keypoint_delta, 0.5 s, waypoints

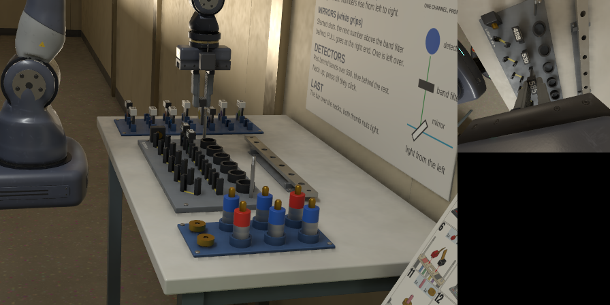R -38 355 1533, 1 100 0, 96 -1 27, 15. Base. Camera 505, 2 29 96, 100 -6 0

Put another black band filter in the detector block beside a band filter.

R496545477514499503485499495 B500500500
